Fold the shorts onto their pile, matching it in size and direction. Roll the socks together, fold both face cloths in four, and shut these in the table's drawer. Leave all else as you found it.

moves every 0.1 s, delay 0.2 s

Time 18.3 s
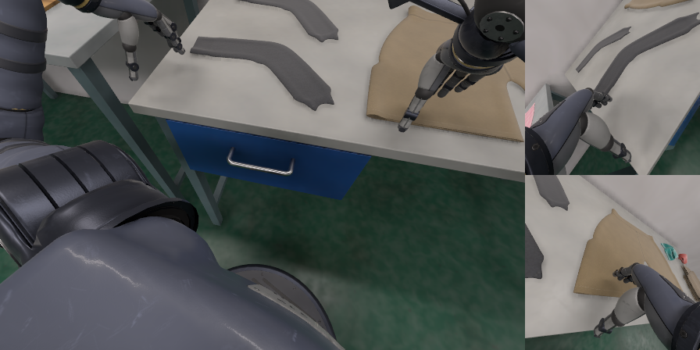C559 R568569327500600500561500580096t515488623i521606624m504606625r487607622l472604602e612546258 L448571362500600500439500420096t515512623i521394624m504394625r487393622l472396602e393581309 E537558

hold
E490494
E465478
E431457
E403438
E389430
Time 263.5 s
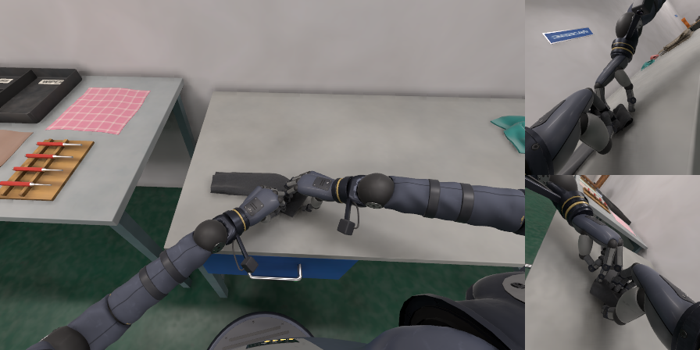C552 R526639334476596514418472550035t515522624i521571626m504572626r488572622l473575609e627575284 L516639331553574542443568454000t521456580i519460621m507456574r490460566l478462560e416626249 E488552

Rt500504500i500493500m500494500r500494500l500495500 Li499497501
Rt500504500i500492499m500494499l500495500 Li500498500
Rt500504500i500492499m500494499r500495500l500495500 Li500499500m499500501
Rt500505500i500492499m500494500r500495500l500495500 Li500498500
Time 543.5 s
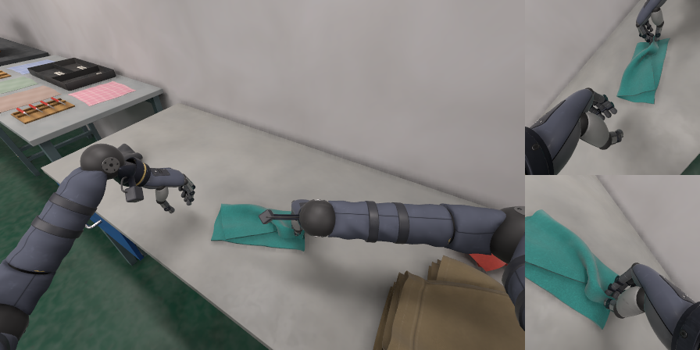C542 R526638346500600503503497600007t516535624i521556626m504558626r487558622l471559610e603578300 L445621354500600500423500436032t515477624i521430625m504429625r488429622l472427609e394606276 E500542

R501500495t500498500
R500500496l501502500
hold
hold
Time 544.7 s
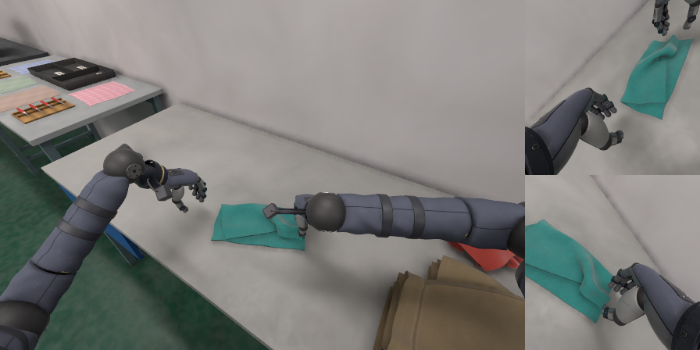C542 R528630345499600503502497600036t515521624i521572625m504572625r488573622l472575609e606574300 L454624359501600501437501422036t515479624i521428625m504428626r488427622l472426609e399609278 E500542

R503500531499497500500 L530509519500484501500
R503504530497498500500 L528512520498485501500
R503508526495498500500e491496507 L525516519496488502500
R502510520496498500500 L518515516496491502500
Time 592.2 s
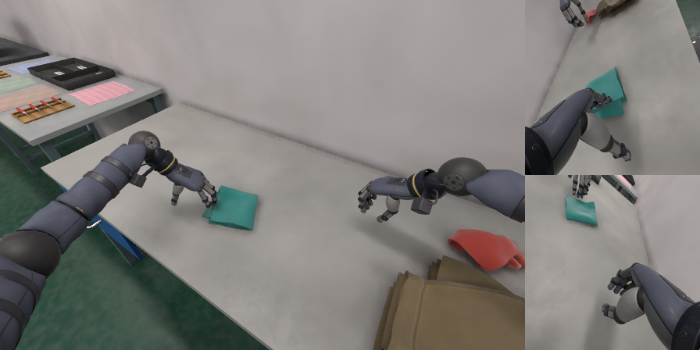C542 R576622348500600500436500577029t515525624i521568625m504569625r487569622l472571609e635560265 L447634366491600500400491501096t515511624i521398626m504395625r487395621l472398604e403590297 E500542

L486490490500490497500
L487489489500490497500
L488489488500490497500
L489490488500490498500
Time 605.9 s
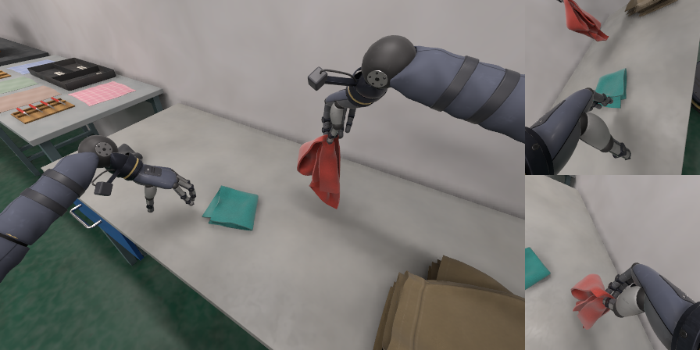C542 R543576370500600500487500599004t519537624i522556626m504555626r488549622l472551609e610541297 L437625358500600500404500473092t515507624i521401626m504398625r487398621l472400605e386590282 E500542

R489500502500484500500 L512499505500495500500t500490499i500507499m500512500r500512500l500511502
R489500501500483500500 L512499504500496500500t500488500i500510500m500512500r500512500l500514501
R489500501500483501500 L511500504501496501500t500488500i500511500m500512500r500512500l500512500
R489501502500484501500 L511500504501495500500t500490500i500511500m500510500r500510500l500503500
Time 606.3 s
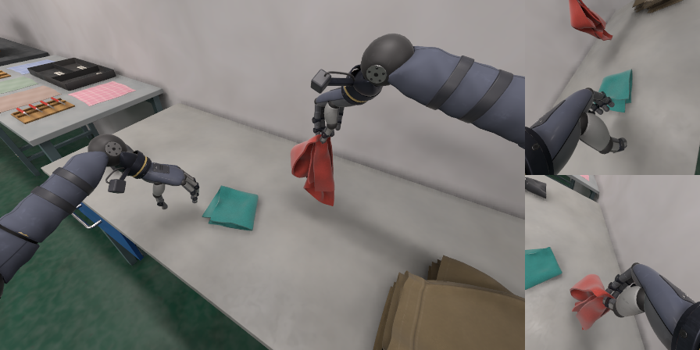C542 R538576371500600500465500594003t519537624i522556626m504555625r488549622l472551609e609542299 L442625360500600499406500467062t515491624i521412626m504415625r487415622l472415609e388590284 E500542

R491502502500484500500 L511499503500495500500t500498500i500510500m500505500r500505500l500503500
R492501502500483500500 L510499502500496500500t500498500i500505500m500504500r500503500
R492501502500483501500e494502505 L509498502500496500500m500501500r500502500e501498502
R492502503500484500500 L509498501500496500500t500492499i500503499m500503499
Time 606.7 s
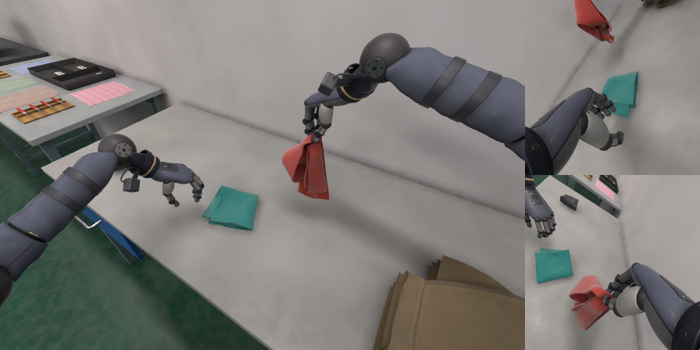C542 R534577372500600500445500584002t519538624i522556626m504554625r488549622l472551609e607545300 L446625361500600500408500461040t515481624i521424626m504426625r487425622l472423610e390591285 E500542

R493502503500484500500 L509498500500496500500t500498500m500501500
R494503502500484500500 L509499499500495500500i500501500
R494503502500484500500 L508499498500495500500m500499500
R495503503500483500500 L507499497501496500500
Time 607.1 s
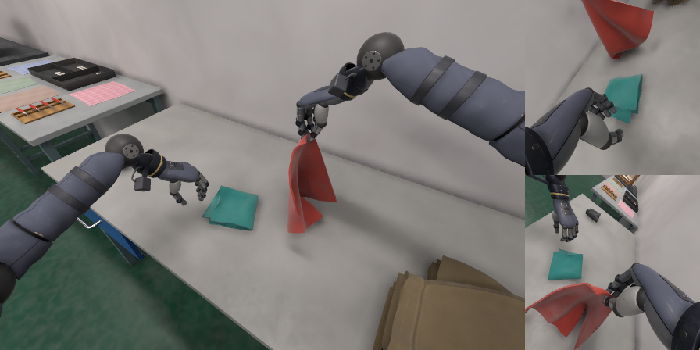C542 R531578373500600500426500567001t519538624i522556626m504554625r488549622l472551609e604547303 L451624362500600500411500455033t515476624i521429625m504428625r487427622l472425609e391591286 E500542

R495506503500483500500 L507499497501495500500
R496510503500484500500 L507498497500494500500
R499515503500486500500 L507498497500493500500
R504520503500488500500 L508498497500492500500
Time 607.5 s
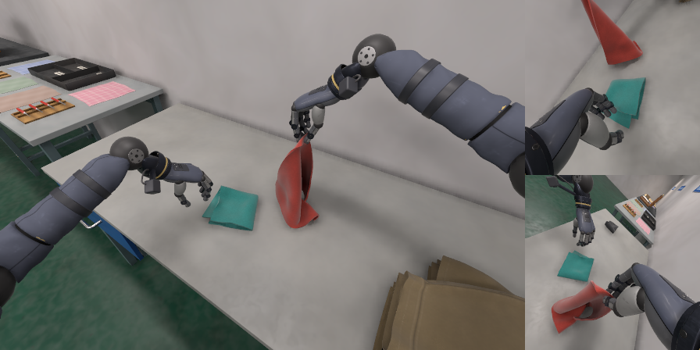C542 R528580374500600500410500543001t520538624i522556626m504554625r488549622l472551609e599550306 L454624361500600500415500447035t515478624i521428625m504428625r487427622l472425609e391592285 E500542

R513523501500492500500 L510498498500492500500
R521524500500496500500 L510498499500493500500
R525525500500498500500e513510493 L511499500500494500500
R525525500e514509491 L511499500500494500500
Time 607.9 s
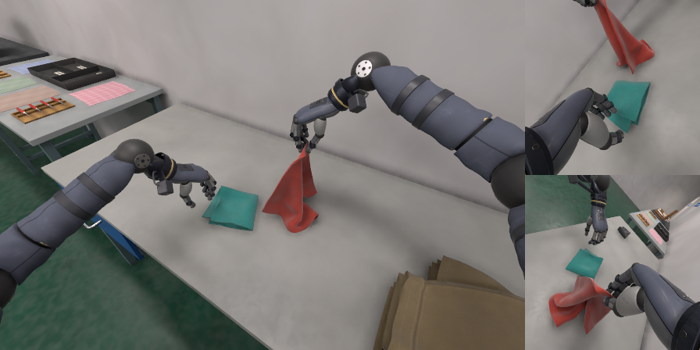C542 R530588375500600500404500529001t520539624i522556626m504554625r488549622l472551609e598556307 L458623360500600500421500439035t515478624i521428625m504428625r487427622l472425609e391592285 E500542

R525524500 L511499500500493500500
R524524499 L511500501500493500500
R524525500 L512501501500493500500
R525525500 L513500501500493500500
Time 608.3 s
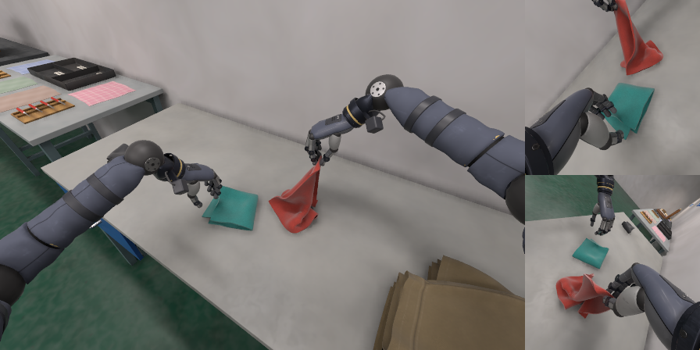C542 R542600375500600500404500527001t520539624i522556626m504554625r488549622l472551609e603560304 L463622360500600500429500430035t515478624i521428625m504428625r487427622l472425609e393593287 E500542

R525525500 L513500501500493500500
R524524500500499500500 L514500501500493500500
R525524500 L515499502500492500500
R526524500 L517499502500492500500
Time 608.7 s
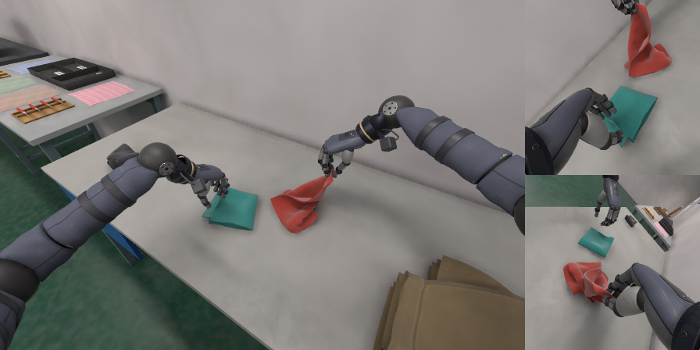C542 R552610375500600500404500527001t520539624i522556626m504554625r488549622l472551609e608566300 L468622361500600500436500423035t515478624i521428625m504428625r487427622l472425609e397595289 E500542

R526523500e506506493 L519500503500492500500
R526523500 L521501503500491500500
R527523500 L523501503501491500500
R526522500 L525501504501491500500
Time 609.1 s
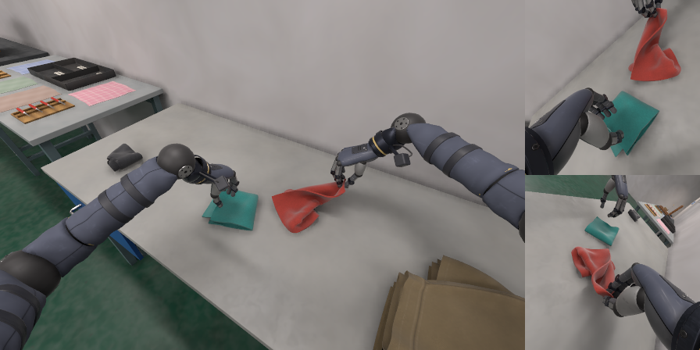C542 R565622375500600500404500527001t520539624i522556626m504554625r488549622l472551609e610570297 L476623362500600500447500415035t515478624i521428625m504428625r487427622l472425609e403596293 E500542

R527521500 L526502505500491500500
R526520500 L526502506500491501500e525500513
R521517500 L522501504500492500500
R514511500 L516501503500495500500
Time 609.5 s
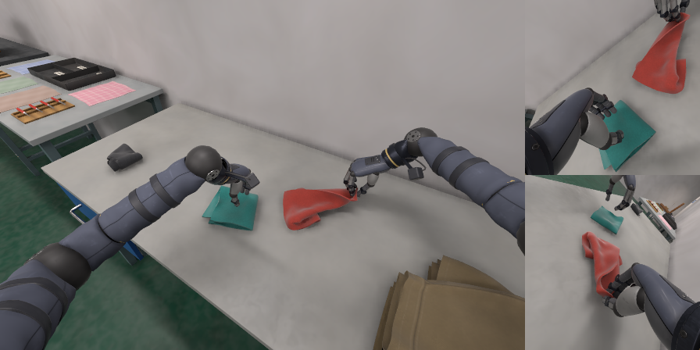C542 R575631376500600500404500527001t520539624i522556626m504554625r488549622l472551609e611574296 L486623364500600500458500409035t515478624i521428625m504428625r487427622l472425609e413599297 E500542

R506505499 L508501501500498500500
hold
hold
hold
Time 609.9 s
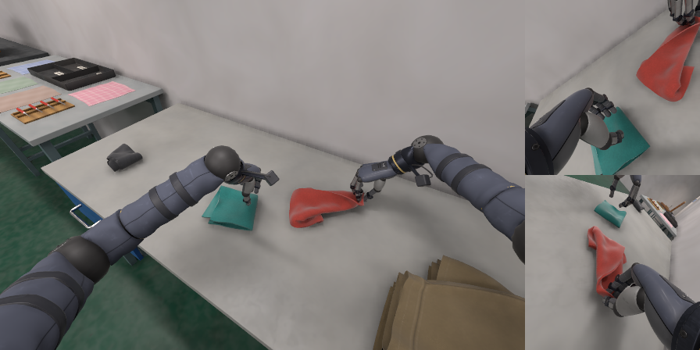C542 R582636375500600500404500527001t520539624i522556626m504554625r488549622l472551609e610576295 L493624365500600500466500406035t515478624i521428625m504428625r487427622l472425609e420599301 E500542

hold
hold
R496492501500502500500
R491482501500503500500
R485472500500505500500
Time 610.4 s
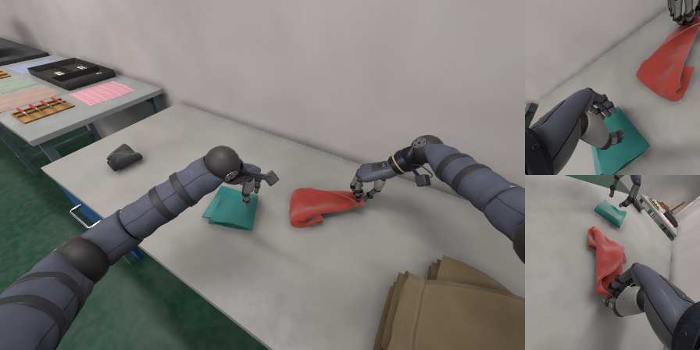C542 R582636375500600500404500527001t520539624i522556626m504554625r488549622l472551609e611576295 L493624365500600500466500406035t515478624i521428625m504428625r487427622l472425609e420599301 E500542

R482466500500506500500e509483496
R481463500500506500500
R481463499500507500500
R481463499500507500500
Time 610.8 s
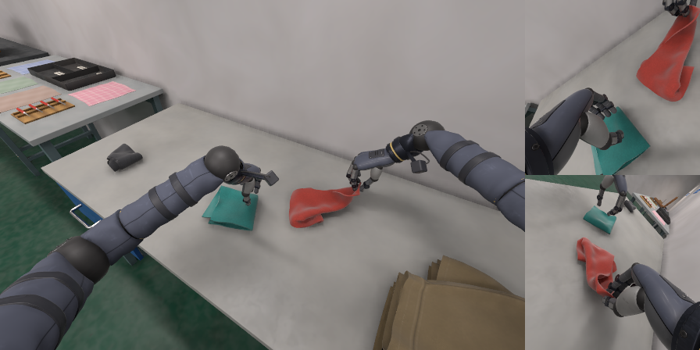C542 R576625376500600500406500534001t520539624i522556626m504554625r488549622l472551609e614571294 L493624365500600500466500406035t515478624i521428625m504428625r487427622l472425609e420599301 E500542

R480462498500507500500
R480463498500508500500
R480463497500509500500e502482500
R479463497500510500500e500480502
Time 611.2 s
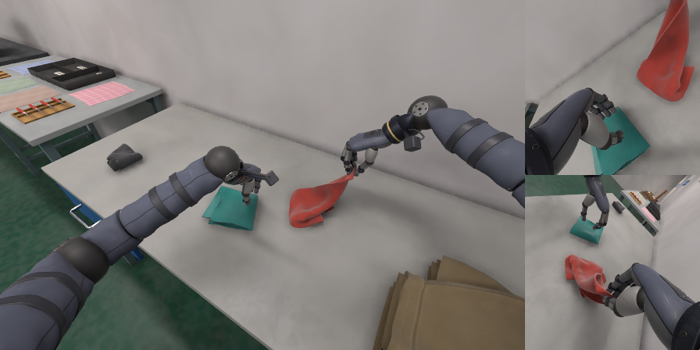C542 R566606375500600500411500545001t519539624i522556626m504554625r488549622l472551609e616565293 L493624365500600500466500406035t515478624i521428625m504428625r487427622l472425609e420599301 E500542

R480463497500510500500e499482502
R481463496500509501500e498483502
R483463496500509500500
R486461497500509500500
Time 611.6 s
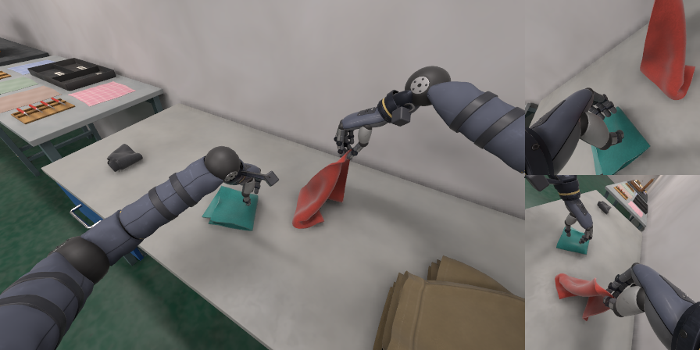C542 R558590374500600500418500558001t519539624i522556626m504554625r488549622l472551609e616557294 L493624365500600500466500406035t515478624i521428625m504428625r487427622l472425609e420599301 E500542

R488459497500510500500
R490459497500510500500
R492460497500510500500
R495468498500508500500e495481501
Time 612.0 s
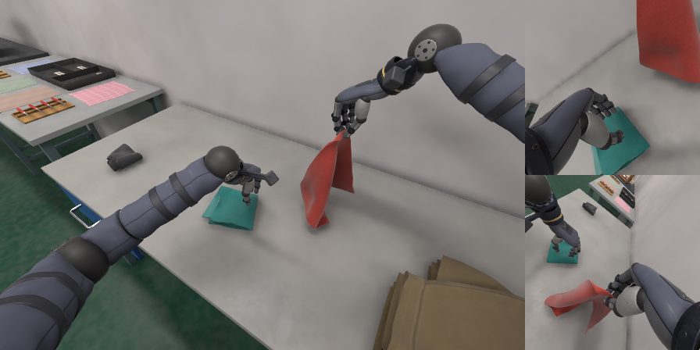C542 R552572373500600500428500569001t519539624i522556626m504554625r488549622l472551609e614549295 L493624365500600500466500406035t515478624i521428625m504428625r487427622l472425609e420599301 E500542

R497478498500505500500
R499489499
R500497500500501500500
hold
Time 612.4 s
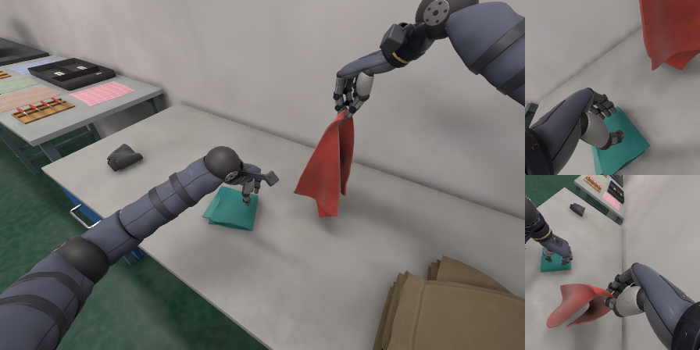C542 R550560372500600500435500576002t518539624i522556626m504554625r488549622l472551609e612541296 L494624365500600500466500406035t515478624i521428625m504428625r487427622l472425609e420599301 E500542

hold
hold
hold
hold
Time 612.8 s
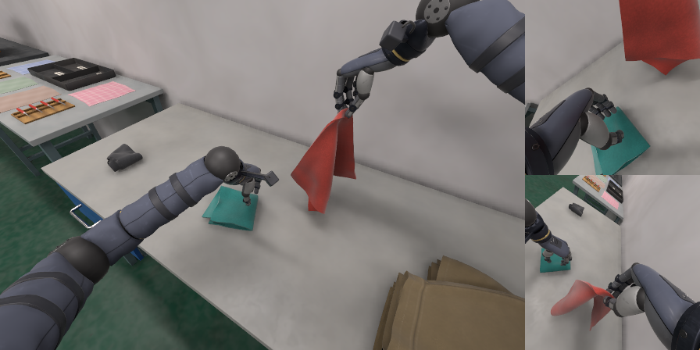C542 R550560372500600500436500577002t518539624i522556626m504554625r488549622l472551609e612541296 L493624365500600500466500406035t515478624i521428625m504428625r487427622l472425609e420599301 E500542

hold
hold
hold
hold
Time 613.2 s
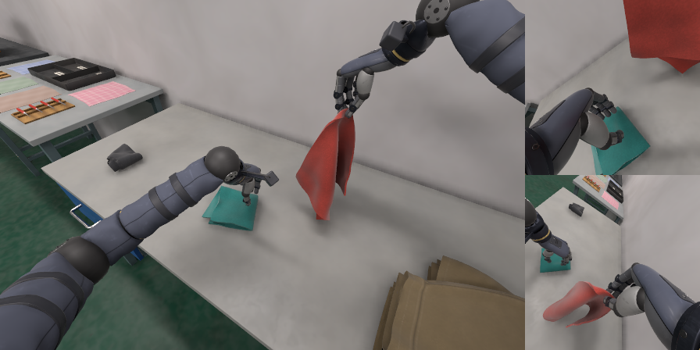C542 R550560372500600500436500577002t518539624i522556626m504554625r488549622l472551609e612541296 L493624365500600500466500406035t515478624i521428625m504428625r487427622l472425609e420599301 E500542

hold
hold
hold
hold
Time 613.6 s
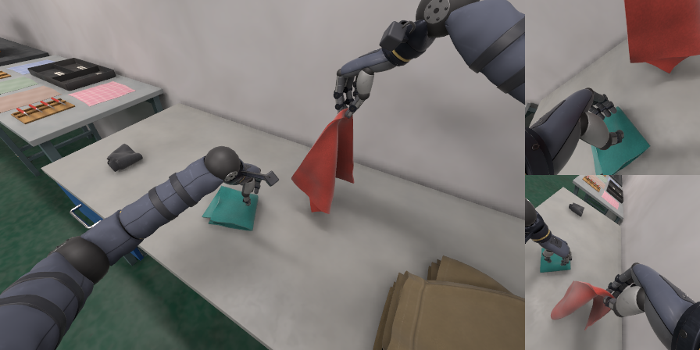C542 R550560372500600500436500577002t518539624i522556626m504554625r488549622l472551609e612541296 L493624365500600500466500406035t515478624i521428625m504428625r487427622l472425609e420599301 E500542

hold
L500499500t500501500i500499500r500499500
L501493501499500497500t500508500i500493500m500493500r500493500l500493500
L503486503498501493500
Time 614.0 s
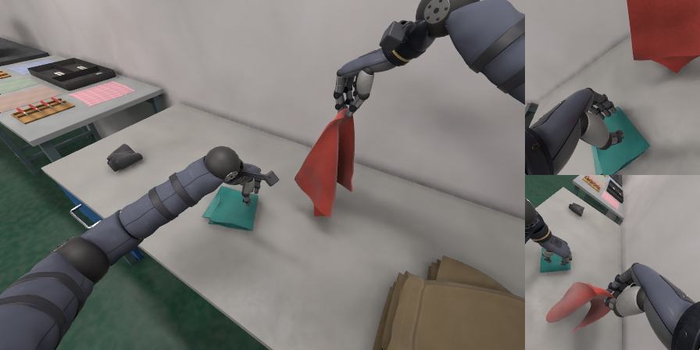C542 R550560372500600500436500577002t518539624i522556626m504554625r488549622l472551609e612541296 L493624365500600500466500406035t515478624i521428625m504428625r487427622l472425609e420599301 E500542

L505478504496501489500
L508473505495501487500t500502500
L511473506494502485500
L513475506494502485500
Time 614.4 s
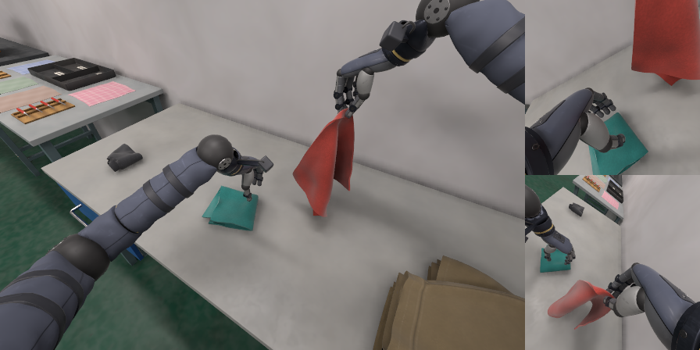C542 R550560372500600500436500577002t518539624i522556626m504554625r488549622l472551609e612541296 L496617366512599495465500406050t515486624i521421625m504421625r487421622l472418610e420598301 E500542

L514478505494502485500
L516480505494502485500
L518483505494501485500
L520485505494501485500
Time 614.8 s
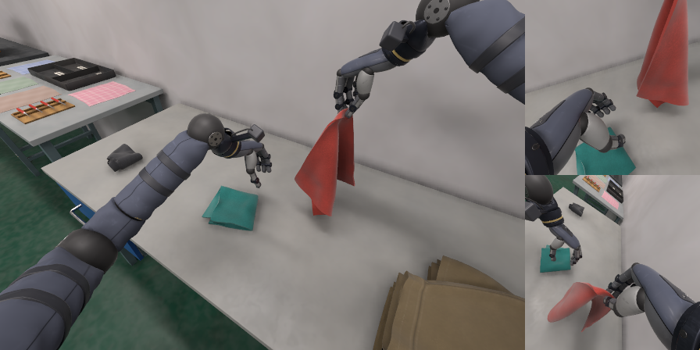C542 R550560372500600500436500577002t518539624i522556626m504554625r488549622l472551609e612541296 L502606368534593485462500408050t515486625i521421625m504421625r487421622l472418610e423596303 E500542

L523487505494502485500
L524489504495502486500
L521493503496501489500
L515496502497501492500
